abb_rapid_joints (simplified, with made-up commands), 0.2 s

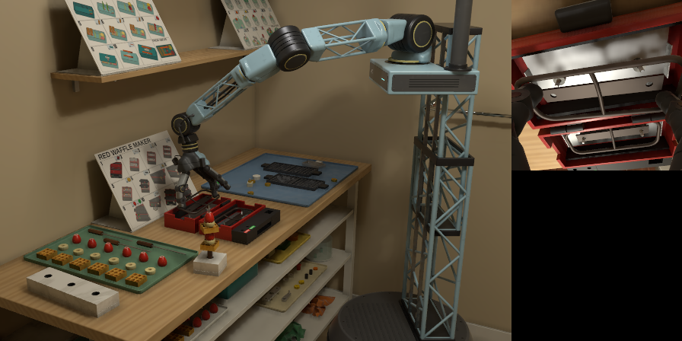R joints -31 90 -45 62 -112 -61 -71, 824 151 84, -14 10 -99, -68 -73 2, 133, tips 0 -75 177, 30 125 157, 0 81 178, -30 124 157. Torso joints 844. Camera 612 2224 825, 0 -96 -29, -100 0 0
MoveAbsJ [-30.7,90.4,-45.3,61.9,-111.9,-61.0,-71.0], v10, fine, tool0;
g_MoveTo 132.8;
Set_thumb [0.0,-75.2,176.8];
Set_index [30.3,124.7,156.8];
Set_middle [0.0,80.9,177.8];
Set_ring [-30.3,124.3,157.1];
Set_torso [843.5];

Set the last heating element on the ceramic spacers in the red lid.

MoveAbsJ [-26.8,93.9,-47.0,54.9,-108.5,-69.7,-71.0], v150, fine, tool0;
g_MoveTo 152.3;
Set_thumb [0.0,-102.6,166.9];
Set_index [30.3,125.2,157.2];
Set_middle [0.0,122.6,156.3];
Set_ring [-30.3,123.8,156.8];
Set_torso [844.9];
